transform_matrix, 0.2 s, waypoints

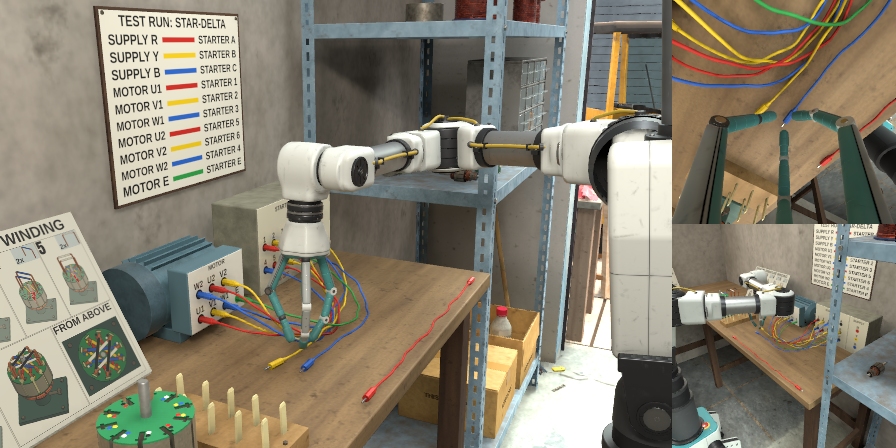R 544 1 53, 0 10 -100, -100 -4 -1, 27, tips 0 -20 200, 17 10 199, -17 10 199. Base. Camera 74 900 533, 40 -88 -27, -91 -41 -1
matrix: 0.037 -0.999 0.004 0.544 -0.995 -0.037 0.096 0.001 -0.095 -0.007 -0.995 0.053; gripper: 0.027; thumb: 0.000 -0.020 0.200; index: 0.017 0.010 0.199; middle: -0.017 0.010 0.199
base: 0.000 0.000 0.000

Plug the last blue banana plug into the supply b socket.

matrix: 0.094 -0.996 -0.003 0.525 -0.991 -0.094 0.096 -0.007 -0.096 -0.006 -0.995 0.053; middle: -0.018 0.010 0.199
